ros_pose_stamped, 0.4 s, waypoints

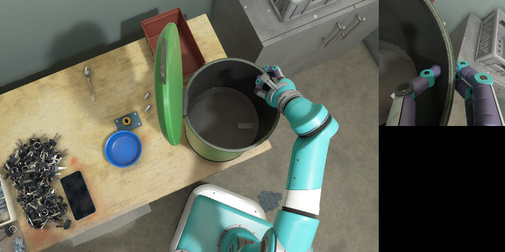R 527 158 323, 57 51 -64, 82 -36 44, 0, tips 0 -8 122, 10 9 121, -10 2 122. Camera 198 233 1041, 18 8 -98, 37 -93 0
pose: {position: {x: 0.5271, y: 0.1578, z: 0.3227}, orientation: {x: -0.710, y: -0.564, z: -0.421, w: 0.025}}
gripper: {position: 0.0000}
thumb: {thumb_x: 0.0000, thumb_y: -0.0079, thumb_z: 0.1219}
index: {index_x: 0.0097, index_y: 0.0093, index_z: 0.1212}
middle: {middle_x: -0.0097, middle_y: 0.0024, middle_z: 0.1217}

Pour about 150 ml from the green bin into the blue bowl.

pose: {position: {x: 0.5741, y: 0.1438, z: 0.3274}, orientation: {x: -0.673, y: -0.584, z: -0.453, w: -0.028}}
thumb: {thumb_x: 0.0000, thumb_y: 0.0179, thumb_z: 0.1063}
index: {index_x: 0.0097, index_y: -0.0033, index_z: 0.1150}
middle: {middle_x: -0.0097, middle_y: -0.0136, middle_z: 0.1127}
